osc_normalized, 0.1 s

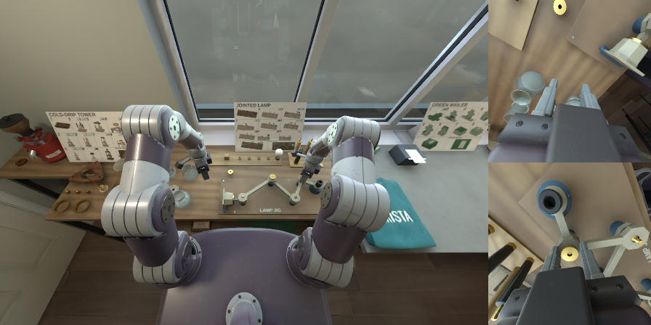R 444 -308 97, 0 -1 -100, -89 46 0, 38. L 436 189 150, -1 0 -100, -93 -36 1, 44. Base. Head 0 54. Camera 16 -1 825, 58 0 -81, 0 -100 0

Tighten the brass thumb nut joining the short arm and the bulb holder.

[-0.004, -0.003, 0.000, 0.000, -0.007, 0.324, 0.18, 0.000, 0.000, 0.000, 0.000, 0.000, 0.000, 0.05, 0.000, 0.000, 0.000, 0.000, 0.000]
